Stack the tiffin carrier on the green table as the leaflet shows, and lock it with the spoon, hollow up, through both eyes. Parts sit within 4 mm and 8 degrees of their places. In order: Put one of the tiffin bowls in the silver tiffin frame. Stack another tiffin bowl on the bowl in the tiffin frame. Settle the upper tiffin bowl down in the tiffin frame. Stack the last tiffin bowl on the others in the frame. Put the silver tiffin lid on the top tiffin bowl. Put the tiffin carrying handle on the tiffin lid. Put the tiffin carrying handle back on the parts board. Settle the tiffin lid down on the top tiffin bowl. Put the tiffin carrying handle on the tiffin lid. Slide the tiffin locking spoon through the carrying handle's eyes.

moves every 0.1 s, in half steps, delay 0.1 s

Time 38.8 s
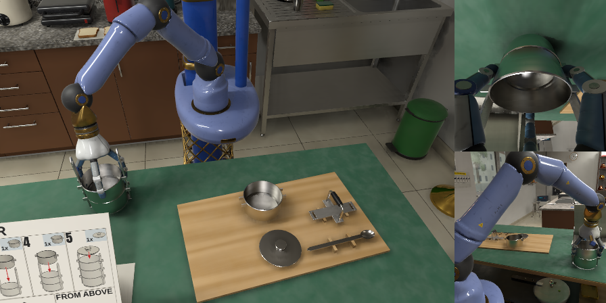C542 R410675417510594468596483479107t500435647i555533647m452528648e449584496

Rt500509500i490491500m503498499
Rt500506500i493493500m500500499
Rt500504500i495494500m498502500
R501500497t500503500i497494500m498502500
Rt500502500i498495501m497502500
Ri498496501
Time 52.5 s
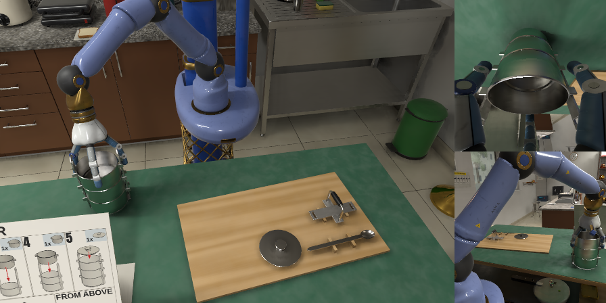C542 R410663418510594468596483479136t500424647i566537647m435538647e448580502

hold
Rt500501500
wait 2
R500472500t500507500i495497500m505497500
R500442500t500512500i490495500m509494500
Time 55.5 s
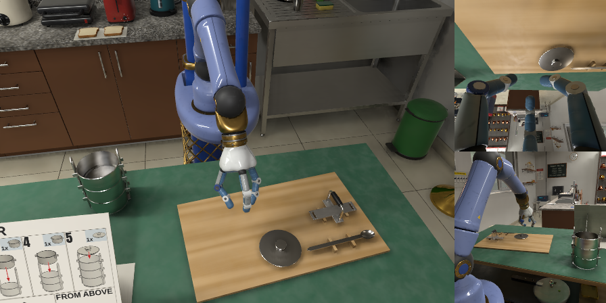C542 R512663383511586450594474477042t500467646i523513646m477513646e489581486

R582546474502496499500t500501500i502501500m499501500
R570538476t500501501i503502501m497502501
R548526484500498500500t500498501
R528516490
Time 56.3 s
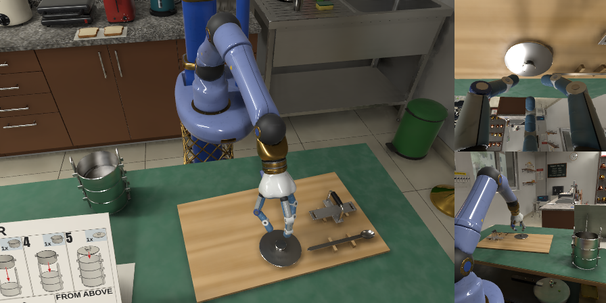C542 R532674376513587452595475479044t500470647i525515647m474515647e499590477

R500514489
R503532477
R503544472
R503546477
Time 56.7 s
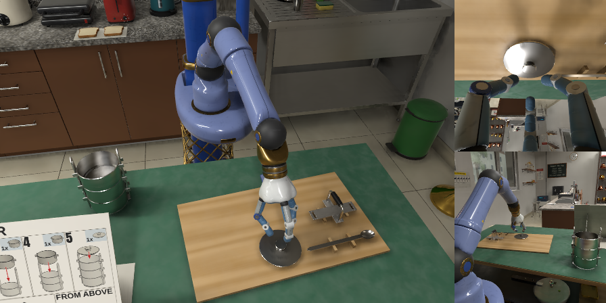C542 R532679372512587452595475479044t500470647i525515647m474515647e500595473

R503540486
R502530495
R500516500
hold
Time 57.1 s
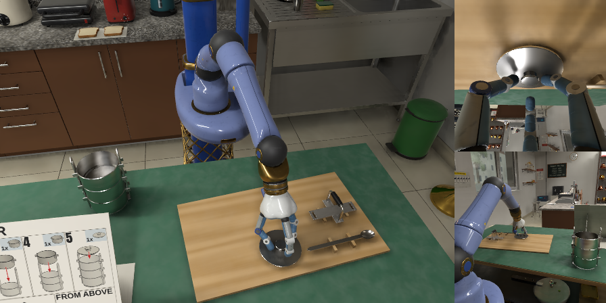C542 R533686370512587452595475480043t500471646i525515647m474515647e501599470

hold
Ri501500500
Rt500501501i498498500m503498500
Rt500507501i493495500m508495500
Rt500510501i490494500m511494500
Rt500503500i498499499m502499499
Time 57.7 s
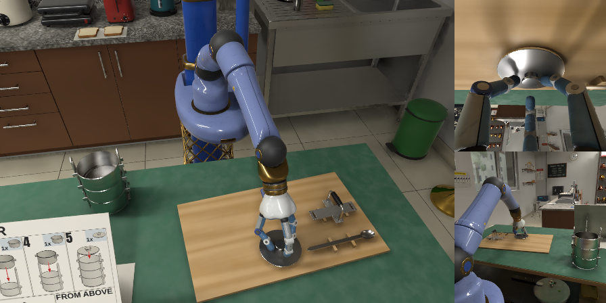C542 R533686370512587452595475480034t500476646i522513647m478513647e501599470

Rt500502498i494496496m505497496
Rt500506496i488491493m509494494
Rt500509496i485489492m513492493
Rt500509496m510494495
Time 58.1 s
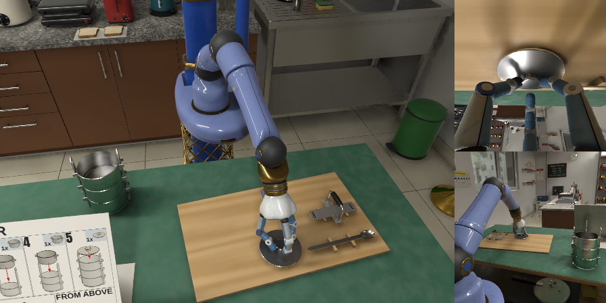C542 R533687370512587452595475480024t500478645i519513646m487507643e501599470

Rt500510496i486489493m507496497
Ri486488493
Ri487487493
R500494500m501500500
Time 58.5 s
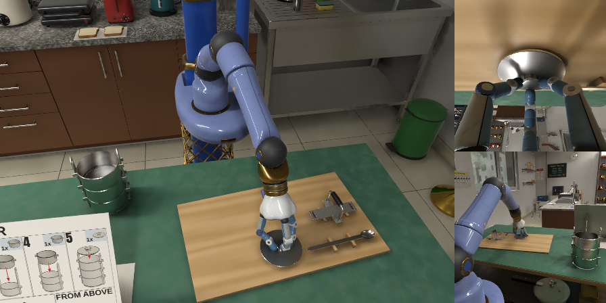C542 R533687370512587452595475480017t500479645i518513646m495503639e501599470

R500472500
R496446502t500508497i491487494m499502501
R483424505t500507498i494489496m496503503
R463416511i494488495m497502502
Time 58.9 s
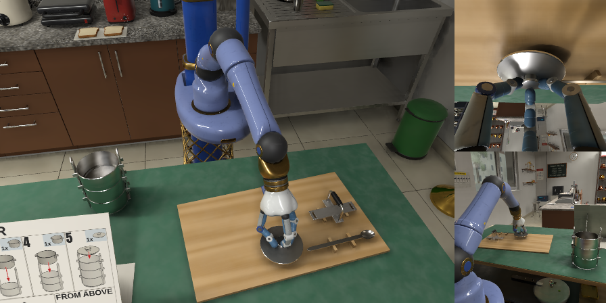C542 R532679370512587452595475480017t500478645i517513646m495503640e499595473

R441426519t500509496i492487494m499500500
R420440526t500511495i490487493m503498498
R412448529t500512495i489487493
R409452530
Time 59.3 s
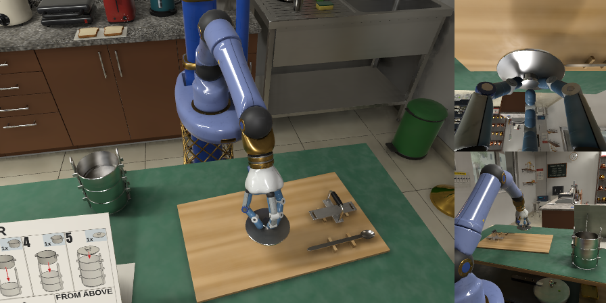C542 R518664375512586451595475479018t500478646i518512646m494504640e489585482

R409454530500498500500i490486493
R408454529
R408452529
R410452530
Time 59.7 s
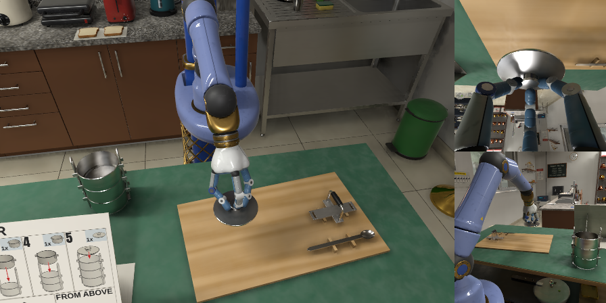C542 R498654382513586451595475480017t500478646i518512646m495503640e479577491

R410454530
R408456529
R406458529
R404462530
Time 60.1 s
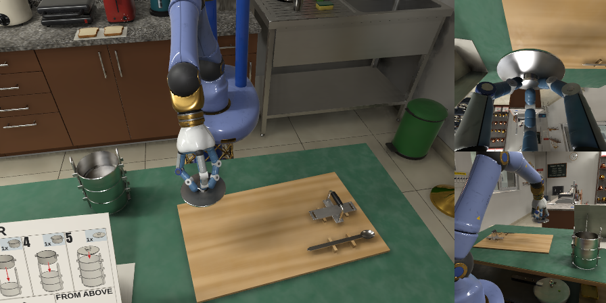C542 R478644388513586451595475480017t500478646i518512646m495503640e472573499

R404466530i491485493
R404472530
R402476531
R400480532
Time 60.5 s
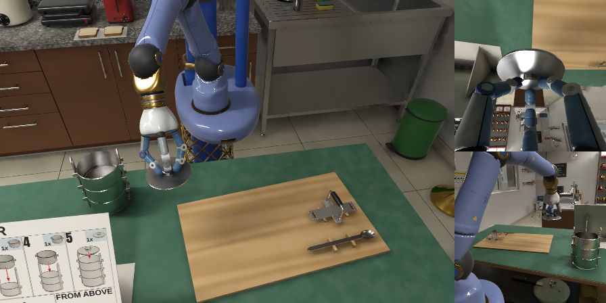C542 R457637395513586451595475480017t500478646i518511646m495503639e466572505

R400486532
R400492532
R399496532
R400500532
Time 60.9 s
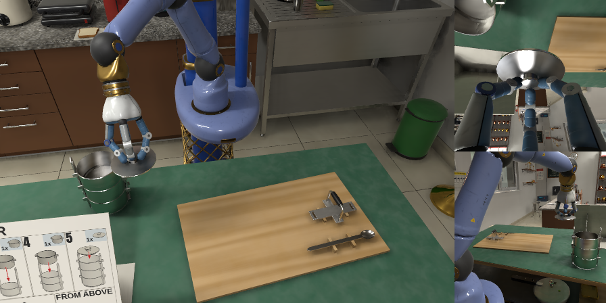C542 R435634403513587452595475480017t500478646i518511646m495503639e459573507

R407502531
R414502528
R435502521
R458502514
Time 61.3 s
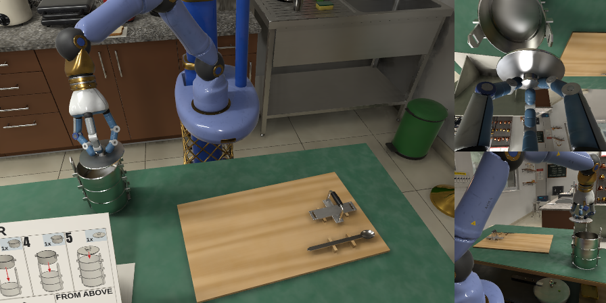C542 R415635410513587452595475480017t500478646i518511646m495503639e451577507

R479500507
Rt499512495i491485493
R500498500
hold
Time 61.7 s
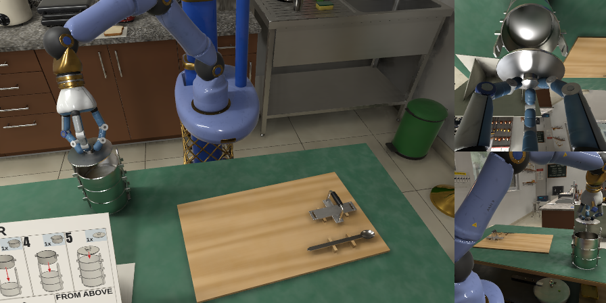C542 R412635411513587452595475480017t500478646i518511646m495503639e450577507

R500500504
R497510519500498504500
R494518533
R495524528500500504500
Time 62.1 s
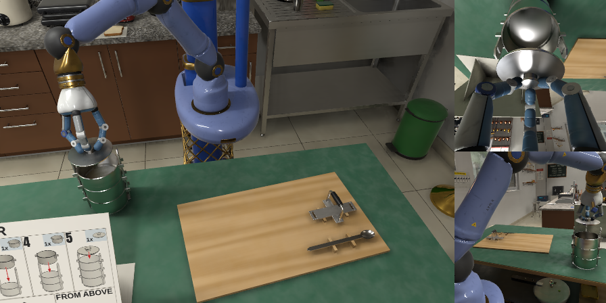C542 R411637413512587452595477481017t500478646i519511646m495503639e451575510

R496532517
R499534507
R499532503t499512495i491485494
R499532498
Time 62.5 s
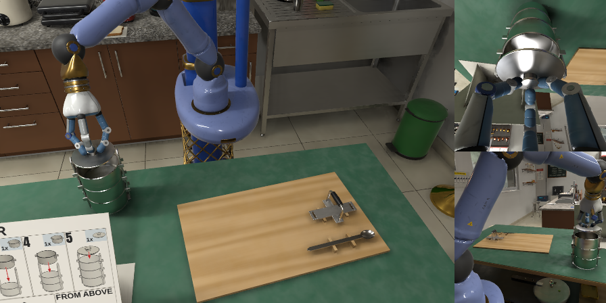C542 R410644417510587452596478481017t500478646i519511646m495503639e451575511

R501532497
R502526499
R501520502
R500510500
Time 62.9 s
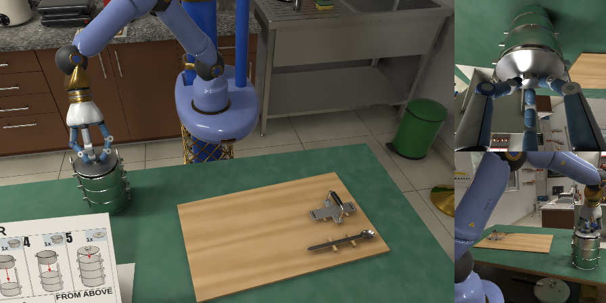C542 R410650416510587452596478481018t500478646i520510647m495503639e450576510

hold
hold
R500502500t499509496i491491495
Rt500503499i497496499
